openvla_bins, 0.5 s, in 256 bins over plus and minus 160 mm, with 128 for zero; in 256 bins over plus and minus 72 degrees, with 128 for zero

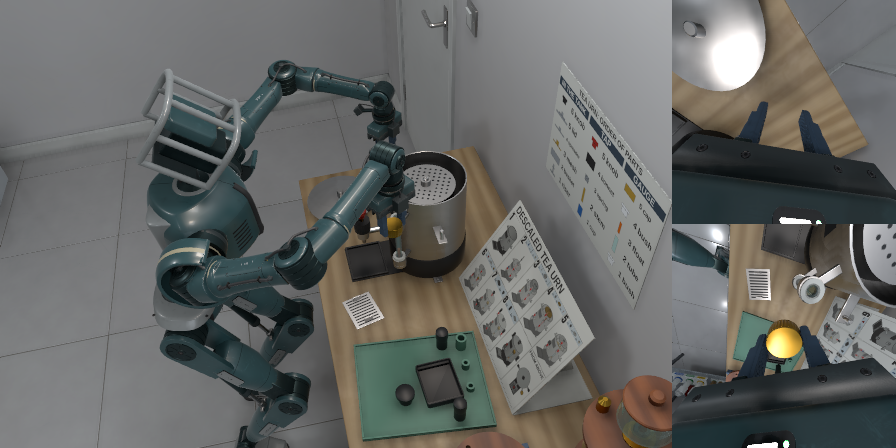R 134 4 1535, 11 70 71, 78 -50 37, 44. L 158 -228 2014, 12 69 72, 67 -59 45, 44. Base. Camera 1432, -11 -69 -71

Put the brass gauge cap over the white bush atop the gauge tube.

139 94 155 126 115 115 79 128 128 128 128 128 128 103 128 128 128
